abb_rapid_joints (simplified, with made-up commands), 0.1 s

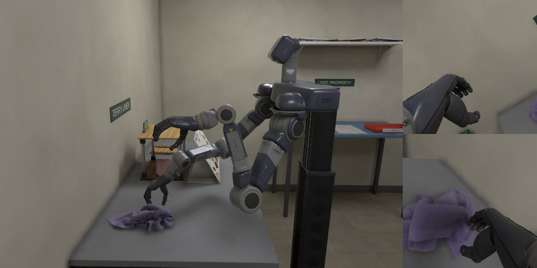R joints 6 44 -59 62 12 -57 41, 607 2 850, 3 1 -100, 99 17 3, 46, tips 14 15 124, 22 79 126, 4 74 125, -13 78 122, -29 78 110. L joints 34 43 -17 124 24 -90 5, 521 271 1222, 57 -1 -82, -82 0 -57, 47, tips 15 -15 125, 21 -77 125, 4 -78 125, -12 -78 122, -28 -80 109. Torso joints 650. Base. Camera 376 1294 1508, 2 -97 -24, -100 -2 0
T_ROB_R: MoveAbsJ [6.1,43.6,-59.0,61.9,11.9,-56.6,41.2], v10, fine, tool0;
T_ROB_R: g_MoveTo 46.3;
T_ROB_R: Set_thumb [14.5,15.3,124.0];
T_ROB_R: Set_index [21.6,78.6,125.5];
T_ROB_R: Set_middle [3.7,74.5,125.1];
T_ROB_R: Set_ring [-12.9,78.5,122.2];
T_ROB_R: Set_little [-28.5,77.9,110.2];
T_ROB_L: MoveAbsJ [34.0,42.9,-17.0,124.1,23.9,-90.5,5.3], v10, fine, tool0;
T_ROB_L: g_MoveTo 47.2;
T_ROB_L: Set_thumb [15.1,-15.4,124.6];
T_ROB_L: Set_index [21.1,-77.5,125.2];
T_ROB_L: Set_middle [3.9,-77.7,125.1];
T_ROB_L: Set_ring [-12.5,-78.4,121.6];
T_ROB_L: Set_little [-27.7,-79.8,109.2];
Set_torso [650.2];
Set_base [0.0,0.0,0.0];

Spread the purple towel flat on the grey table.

T_ROB_R: MoveAbsJ [5.4,43.5,-58.6,61.5,10.4,-57.3,43.6], v30, fine, tool0;
T_ROB_R: g_MoveTo 50.4;
T_ROB_R: Set_thumb [14.5,13.7,123.9];
T_ROB_R: Set_index [21.6,79.7,125.3];
T_ROB_R: Set_middle [4.0,79.2,125.5];
T_ROB_R: Set_ring [-12.8,79.4,122.1];
T_ROB_R: Set_little [-27.8,81.6,109.2];
T_ROB_L: g_MoveTo 47.1;
T_ROB_L: Set_thumb [15.1,-15.2,124.6];
T_ROB_L: Set_index [21.1,-77.6,125.3];
T_ROB_L: Set_middle [3.9,-77.4,125.2];
T_ROB_L: Set_ring [-12.5,-78.2,121.6];
T_ROB_L: Set_little [-27.6,-79.5,109.1];
